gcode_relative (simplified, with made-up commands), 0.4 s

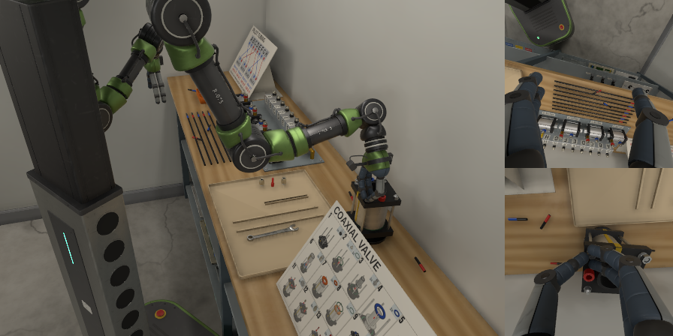R 451 -551 1048, 1 1 -100, 54 84 1, 0, tips 0 -9 145, 12 7 146, -12 6 144. L 414 320 1136, 0 0 -100, 42 91 0, 126, tips 0 75 145, 12 -74 147, -12 -74 147. Base. Camera -517 -900 1780, 65 52 -55, 63 -78 1

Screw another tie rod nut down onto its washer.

T1 G91 G1 X4.2 Y-4.1 Z1.9 A0.3 B-0.4 C49.8 S0.0
T1 M100 (thumb) 0.0 -1.0 1.1
T1 M100 (index) 0.0 -6.7 -2.7
T2 G91 G1 X-0.3 Y-0.3 Z0.2
